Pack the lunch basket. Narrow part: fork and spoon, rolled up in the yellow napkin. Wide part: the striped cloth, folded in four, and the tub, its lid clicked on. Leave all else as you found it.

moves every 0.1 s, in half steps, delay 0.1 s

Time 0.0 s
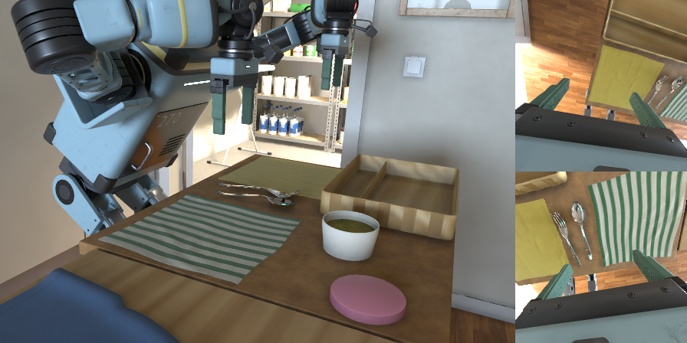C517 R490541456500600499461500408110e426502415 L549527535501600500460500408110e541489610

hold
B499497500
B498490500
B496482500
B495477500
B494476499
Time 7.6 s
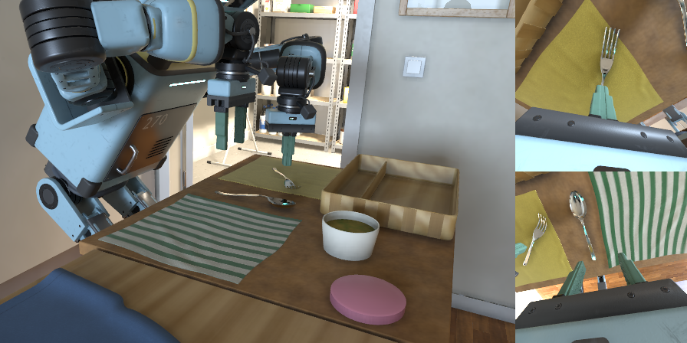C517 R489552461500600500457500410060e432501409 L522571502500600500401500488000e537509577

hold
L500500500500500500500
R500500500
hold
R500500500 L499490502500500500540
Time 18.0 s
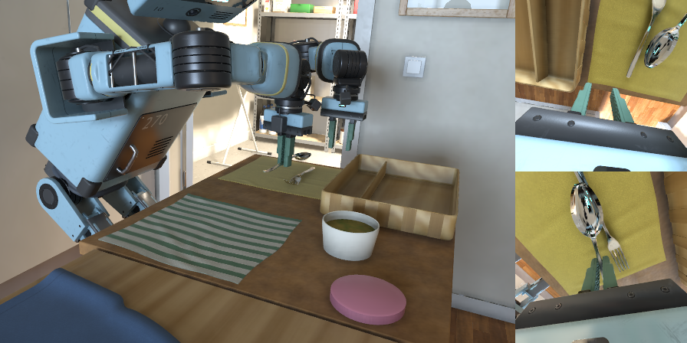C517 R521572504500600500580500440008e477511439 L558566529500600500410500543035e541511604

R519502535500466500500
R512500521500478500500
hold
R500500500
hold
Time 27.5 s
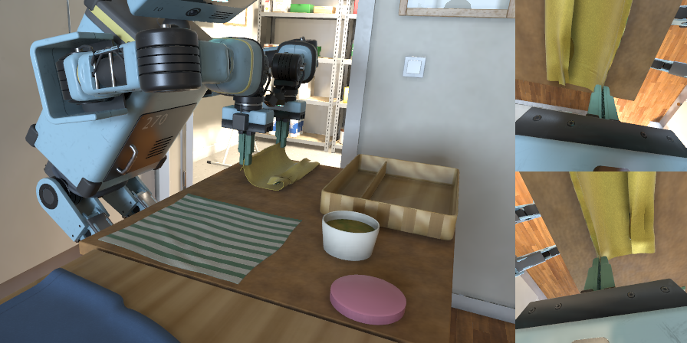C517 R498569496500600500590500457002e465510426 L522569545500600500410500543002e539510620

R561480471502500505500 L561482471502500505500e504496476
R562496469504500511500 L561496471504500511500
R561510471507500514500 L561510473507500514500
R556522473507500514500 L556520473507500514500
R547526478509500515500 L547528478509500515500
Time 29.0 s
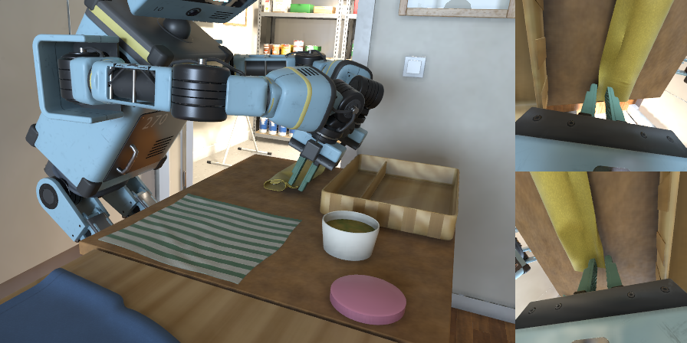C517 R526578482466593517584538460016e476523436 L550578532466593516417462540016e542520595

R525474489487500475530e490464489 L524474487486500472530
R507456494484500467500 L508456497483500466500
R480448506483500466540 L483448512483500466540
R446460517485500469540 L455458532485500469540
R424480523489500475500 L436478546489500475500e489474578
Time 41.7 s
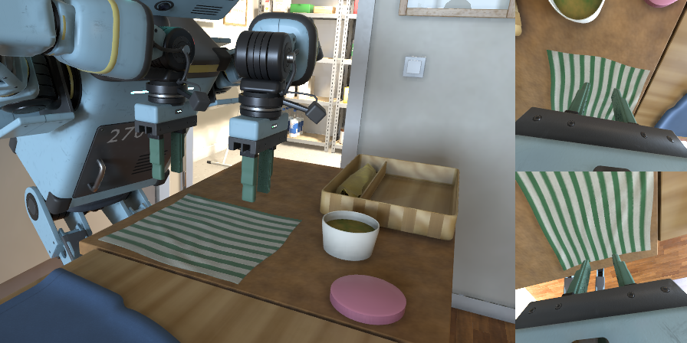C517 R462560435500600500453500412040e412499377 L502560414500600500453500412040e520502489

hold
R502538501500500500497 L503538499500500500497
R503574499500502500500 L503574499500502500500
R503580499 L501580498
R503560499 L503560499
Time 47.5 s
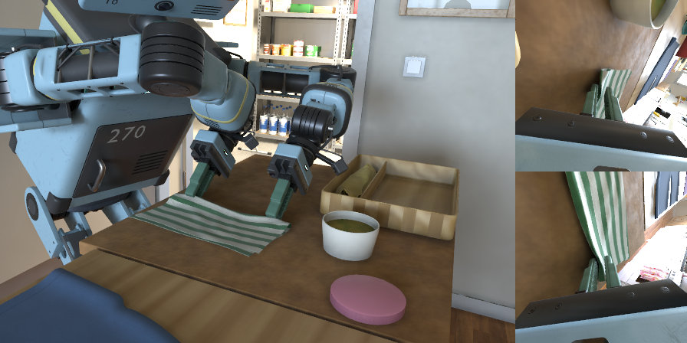C517 R471578456466570438466429438014e467510422 L511578434466571438466429438014e553527540

R501498503e501504498 L502500505
R507490510506500496500e497482501 L507490510503500497500e500498504
R510484518511500494500e494474499 L509484515511500494500e500474500
R511480520514500493500e493478492 L511482520515500491500
R509482519514500493500e493476497 L511480520515500491500
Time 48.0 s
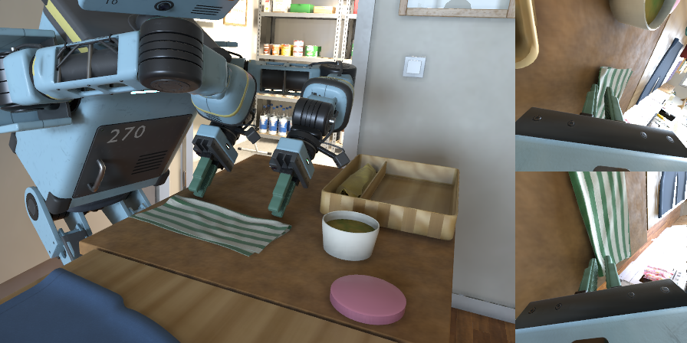C517 R472576458468575442464434434014e467508422 L512575436468575442464434434014e553525541

R508490512509502495500e495476502 L508488512
R503496503503502497500 L502496505
hold
hold
R499484497514500493500e480468480 L500486496515500491500
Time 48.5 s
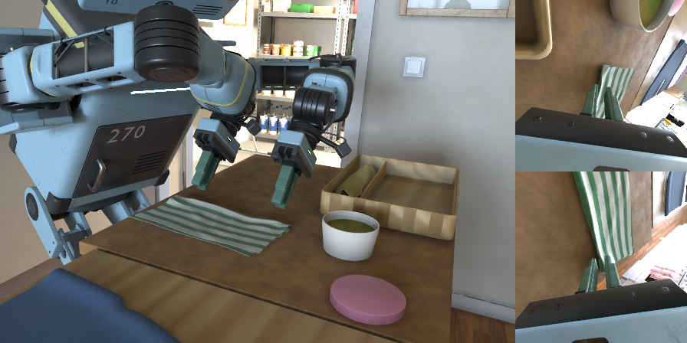C517 R473574460471579446462439431014e466504421 L513573439470579446462438431014e553520541

R496470494528500486500e459450451 L498472495529500485500
R494464489534500483500e448464430 L492464494532500482500
R495470487532498482531e446482425 L490468498532502482531
R497474481529492485500 L491474505527508484500
R496478474525484489500 L490480508520516485500
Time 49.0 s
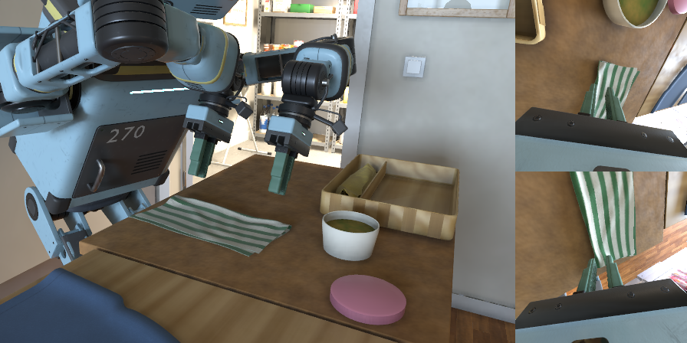C517 R472567458483593467456463418025e455496408 L512566438482593467455462419025e550509529

R495484463520474494500 L490488508513524486500
R495490454517468497500 L488490508508532488500
R495494447514466498500 L487492509504536491500
R495496447514464498500 L486492511502536490500
R495498447514464498500 L487496514502536490500
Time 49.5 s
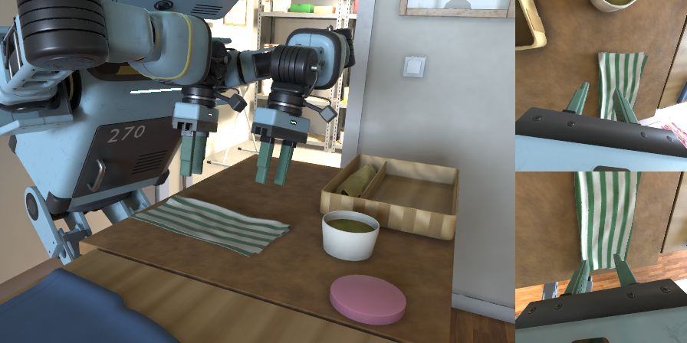C517 R471563446494598481479480404045e440499391 L509563441486597480431476432045e546504523

R493498447512464497500 L485496513505536489500e493490490
R493498448512464497500 L485496513505534489500e491486487
R493496448514464498500 L483496512504534491500e492492488
R493496447514466498500 L485500513504536491500e493492490
R495498447514466498500 L484502510504536491500e491494485
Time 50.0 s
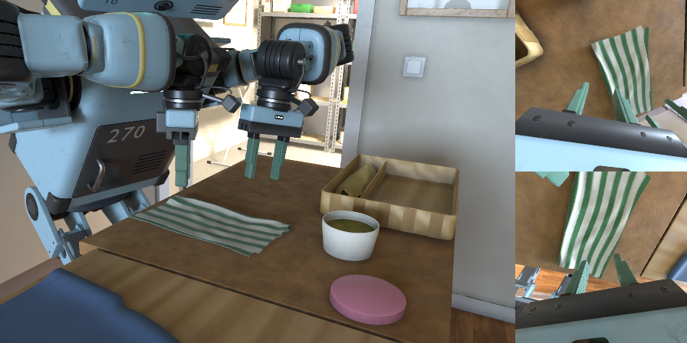C517 R469562432501600493511493401045e421506378 L505562444490599487411485457045e545502520

R499498453512464497500 L483500508505536489500
R503500460512464497500 L483500508502536490500
R507504470511464496500 L484502506501536492500
R511506481509464495500e480510495 L483504503499534493500
R514506489507462494500 L482506501497536497500
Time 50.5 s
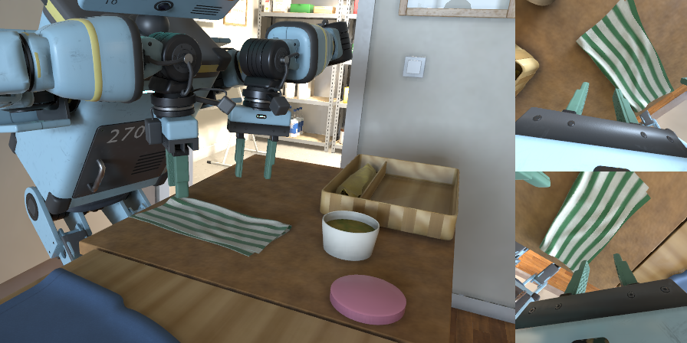C517 R470563422504600506543503410045e406513373 L500562446496600492401495489045e543501516

R513506495502462495500 L480506500495536498500
R514506498501462494500 L480506500494536499500
R515508500501462494500 L479506497494536499500e501504498
R517508501502464495500 L480508495494536499500
R520508505503464493500 L478508495495536498500
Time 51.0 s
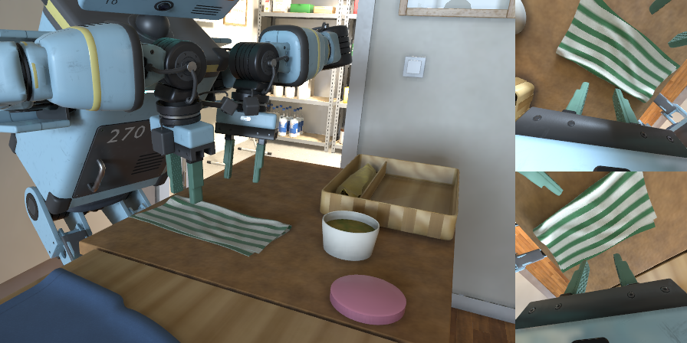C517 R473564420506599510569503428045e406516372 L496564446495599489402497520045e542503515

R522510505503462493500 L478510495495538498500
R519510506501464494500 L479510493494534499500
R513506506500478496500 L486506496496522500500
R505502502
R500500500500500500500 L500500500
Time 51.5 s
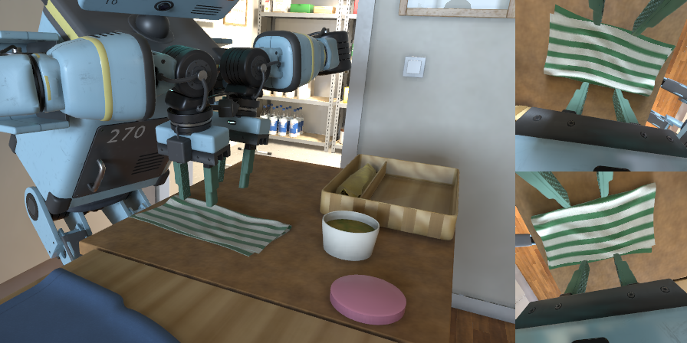C517 R478566422508599514588500452045e409519373 L491566445493599486413500548045e542506513

hold
hold
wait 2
R493532501500502500500 L491532491500502500500
R486562502500504500500e488524497 L485562484500504500500e492528474
R488562501e492520499 L487562485
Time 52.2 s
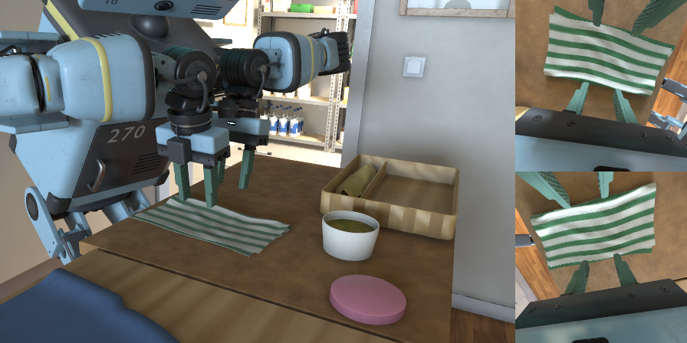C517 R478568422508599513588500452045e409520372 L490568444492599486413500549045e542507512

R495540502500502500500e495516498 L494540493
R498532504 L496532498
R501530503 L498530499
R502518501 L501518498
hold
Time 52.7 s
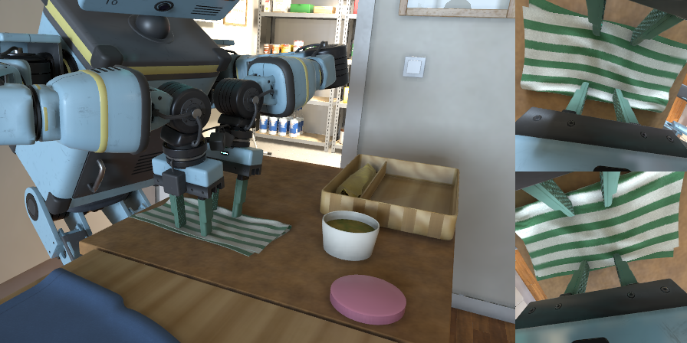C517 R476581422508599513587500450045e408525372 L488581442492599486413500550045e541514508

hold
hold
hold
R501506498502500501490 L503504499500502500490
R503504499502500501490 L503504497500502500490
R503504499500500500490 L503504497502500501490
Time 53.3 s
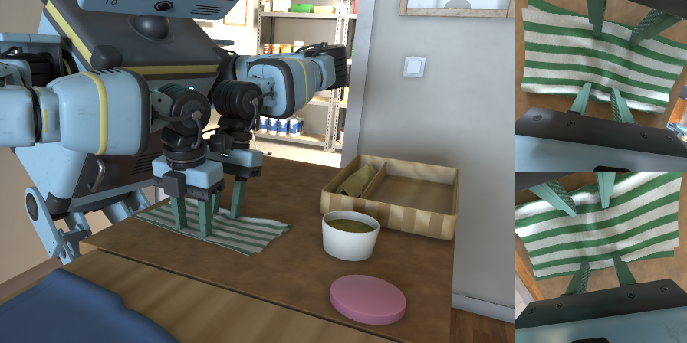C517 R476581422508599514587500450036e408525372 L488581442493599486414501551035e541514508

R503504499500500500490 L503504499502500501490
R503504499500500500490 L503504499500500500490
R503504499502500501490 L503504499500500500490
R501504498502500501490 L503504499500500500491
R501504498499500502492 L502504501500500500492
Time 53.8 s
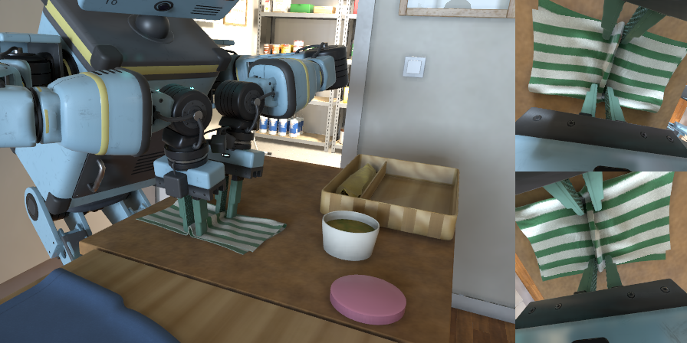C517 R477581422508599514587500450014e408525372 L489581441493599486414500550010e541514508

R500504500499500502493
hold
L500504500
hold
R500504500500500500500
R500504500500500500495
R498498499 L500498500
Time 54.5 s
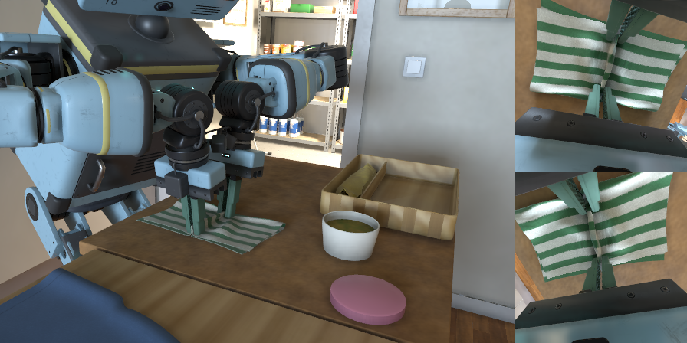C517 R477581422508599513586500450004e408525372 L489581441493599486414501550008e541514508

R498468499 L500466500
R501436498e502486501 L500430500e499460508
R500416500e499456502 L499410502e495448511
R500416500e501446503 L500410500e495452511
R502416501e502452505 L500410500e493456510
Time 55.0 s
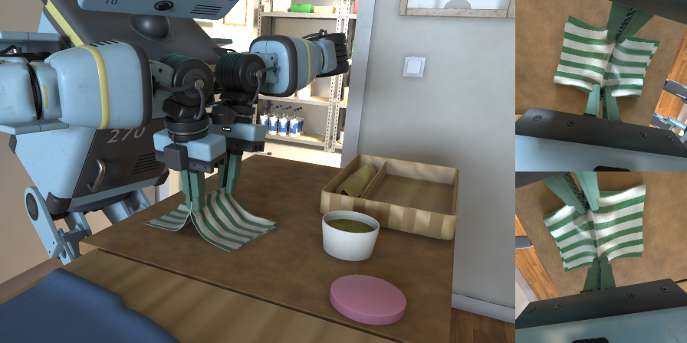C517 R477567422508599513586500450004e408520372 L489566441493599486414501550007e540507509

R502418501e504462506 L503412499e491456509
R500416500e504460506 L503412499e490458508
R502418496e503460508 L504414495e489462506
R510424492 L518422484499504497500e487468501
R523430484499502497500 L537436471494510493500e489476500
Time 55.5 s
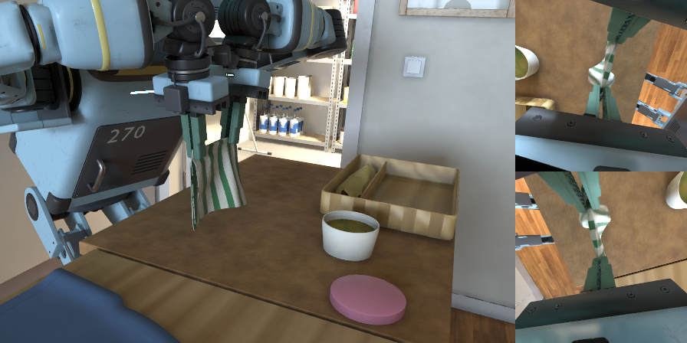C517 R477545422508599514587500450004e409509374 L490542440493599486414501551007e538496511

R536448473493512492500 L556460457490518489500e494488499
R549468465487522485500 L568480447487522485500
R557486456484526482500 L572494443485522484500
R564494450484526482500 L572498443485522484500
R570498448484526482500 L575500442486524483500e500512491
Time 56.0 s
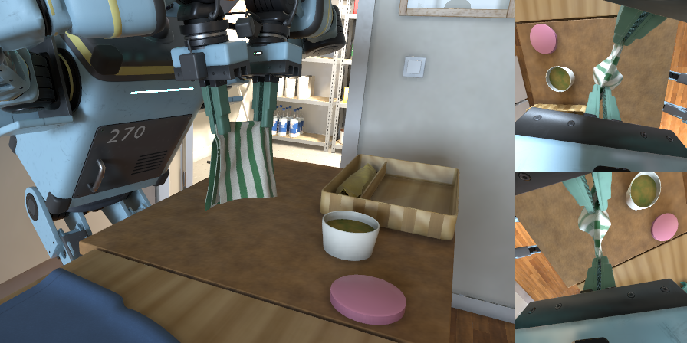C517 R489535413519598503577486438004e412502376 L506535428500597477425516564007e536494510

R570500448484526482500 L575500442486524483500e498510490
R568500447484526482500 L572500443485522484500e499514488
R562500449484524482500 L569500445487520485500e497514488
R541498468490514489500 L544500465492512490500
L515500487495504496500
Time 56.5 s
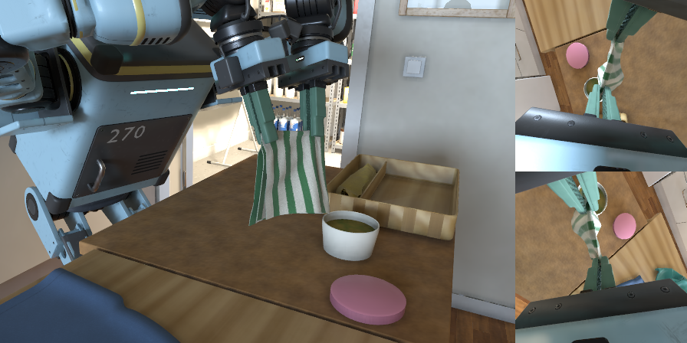C517 R506534399532593484558467426004e419501379 L525534413508593465442533575007e536497507

hold
hold
hold
hold
hold
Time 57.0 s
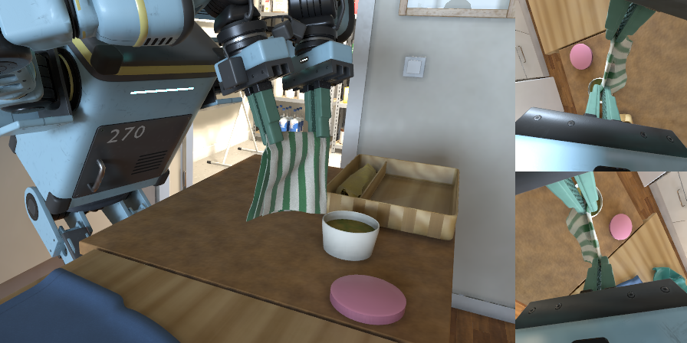C517 R507534399533593483557466426004e420501379 L525534413508593464443534574007e536498507

R500500500 B501500505
B504500517
B509500532
B513500547
B517500558
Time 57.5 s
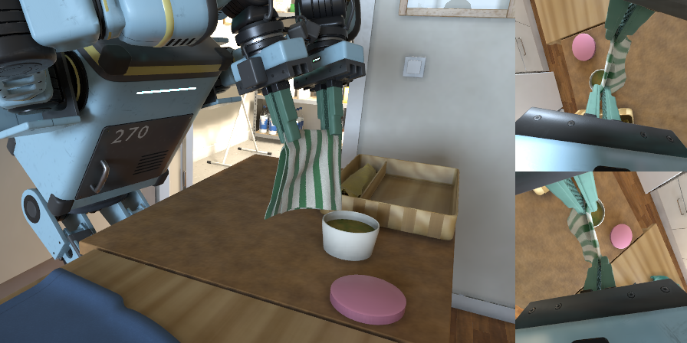C517 R516534404534593485562466429004e428501378 L533534419511593464438535571007e537498511

B519500567
B520500572
B520500573
B519500570
B517500564
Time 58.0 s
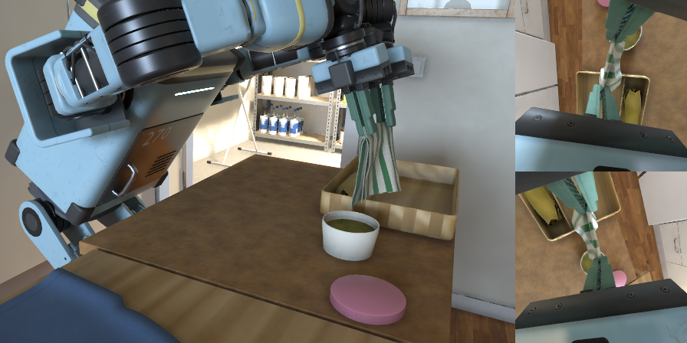C517 R550534427536593494578466447004e469501380 L563534446519593468422534553007e543498536

B515499555
B512499543
B508500529
B503500514
hold
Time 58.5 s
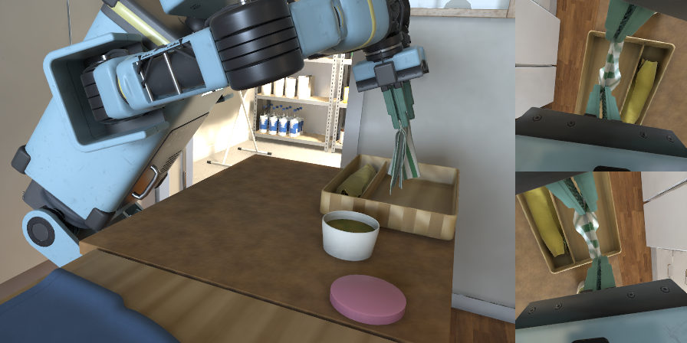C517 R568534446537593500586466461004e499501388 L578534467524593472415534539007e543498555

hold
hold
hold
hold
hold
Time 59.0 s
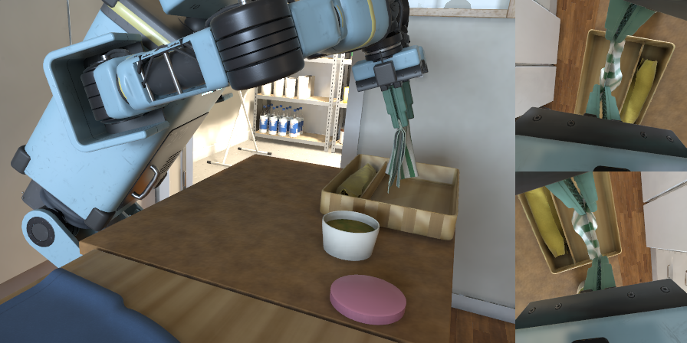C517 R568534446537593500585466461004e500501388 L577534467524593472415534539007e542498555

hold
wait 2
R531504485493500486500 L531506485493500486500
R561510471486500472500 L561510471488500473500
R574514463484500467500 L576514464486502467500
R574512463484500467500 L574510463484502467500
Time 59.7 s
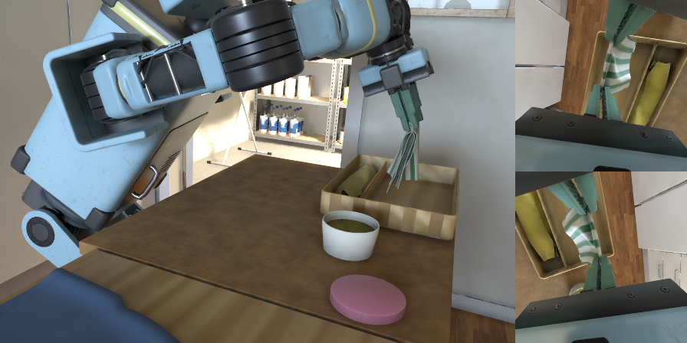C517 R574535443546589496582456463004e500503388 L583535464533589468418544537007e543500554

R572508467484502467500e503512499 L573510465483500466500e504518491
R572510467485502465500e503512499 L572508467483500466495e503516488
R566514470486500467500 L565514468485502469500
R554524472488500473500 L554526472487502475500
R532542484 L533542484493500486500
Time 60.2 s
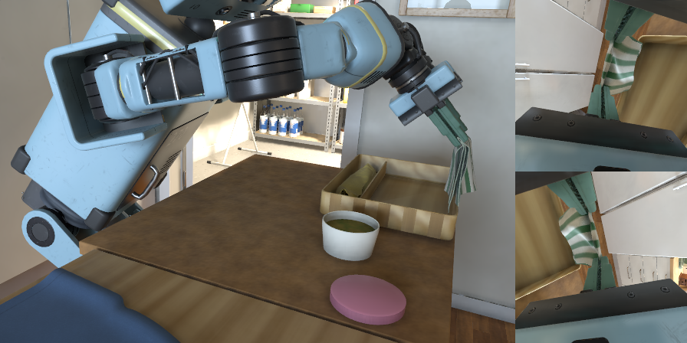C517 R593539434570570484564429470004e501507387 L602538455556570456436571530003e544505550

R509556495498500499500 L508556497499500497500
R483560508505500509500 L483558508505500509500
R466554517509500515500 L464554517506500516500
R453546521508500517500e497504497 L453548522509500519500e504504521
R448544523509500519500 L449544525509500519500e503496517
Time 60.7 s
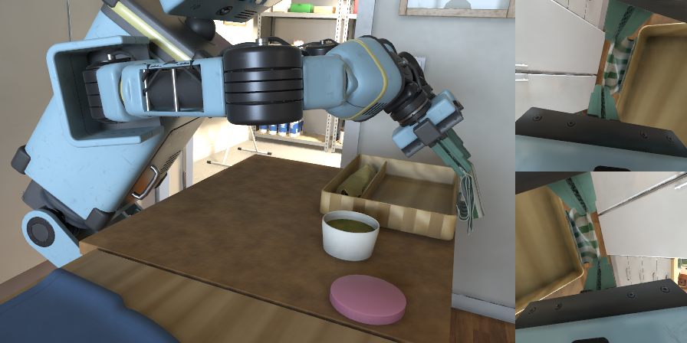C517 R594552434570570485564429470004e502514386 L603552454556570456436571530003e545513551

R445540525510500522500 L446540526511500520500e503500519
R445540525510500522500 L446540526511500520500e503506517
R444538527510500522500 L444538527510500522500e503506517
R444538527510500522500 L444536527512500523500
R450536523508500521500 L450534523511500520500
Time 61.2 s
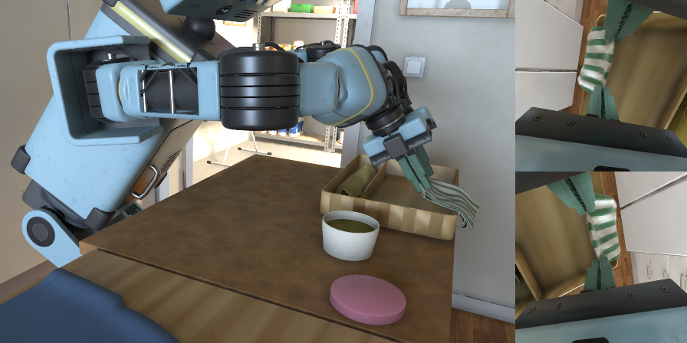C517 R579563441556582491575445464004e501515385 L589563461543582463425555536003e546513556

R459534519510500518500 L459532517508500517500
R467534516509500515500 L467534516506500516500
R472534514507500514500 L471536515507500514500
R476536513505500513500 L475538513508500512500
R480538511506500511510 L481538509506500511511
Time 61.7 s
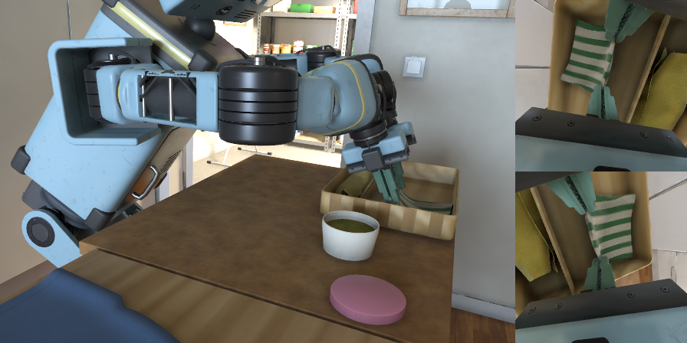C517 R569572446542591498583460461004e500520384 L578572466529591469417540539003e547516558

R489528504503500508500 L489528504503500508500
R498514499 L499514502
R503506499 L503504499
L503502497
R503500497 L503500497
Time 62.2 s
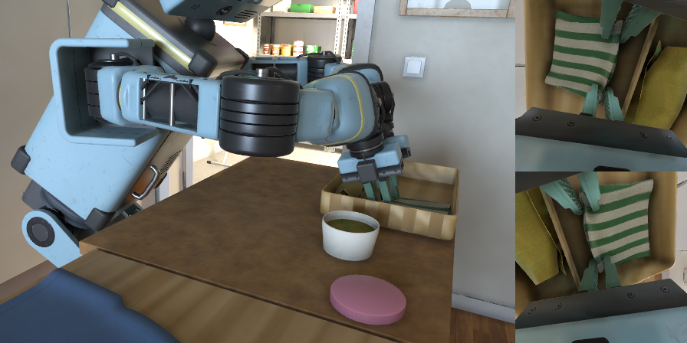C517 R566578447537593500585466460014e501523384 L576578467524593472415534540014e547520558

R503496497 L503498499
hold
L500498500
hold
hold
R491486505 L495490502e499486502
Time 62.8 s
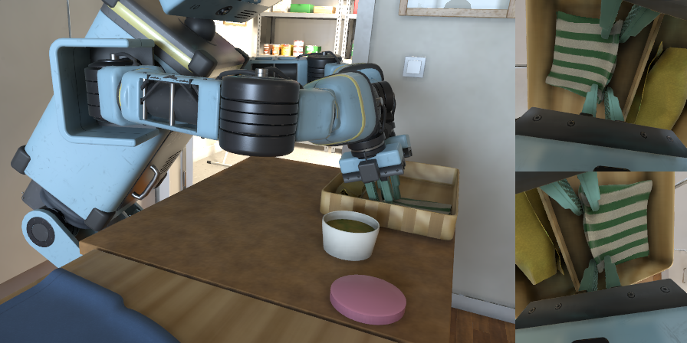C517 R567578446537593500585466460014e501523384 L576578467524593472415534540014e547520558

R481466509 L489480506
R472438509504500506500e492464494 L482468510501500503500
R468422503506502511540e488454492 L482462511502500505500
R467430485508512510540e481468485 L483448512504500506500
R468456468508522506540e470484473 L484442517505500509540
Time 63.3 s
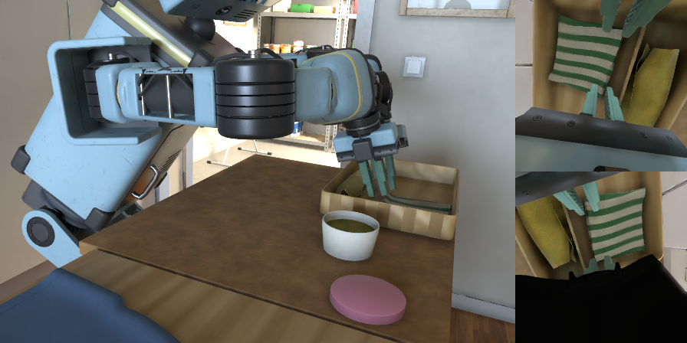C517 R561566448534594502586470459017e499516383 L573572469522593472414533540014e547515560

R471482452510528502540e461496465 L483446528506496511540
R475494445509532500540 L485454544506492511540
R474502440509536500540 L485472557507488510540
R477500439507536499535 L488480565506486507540
R477502439507534499500 L487490569506486507540
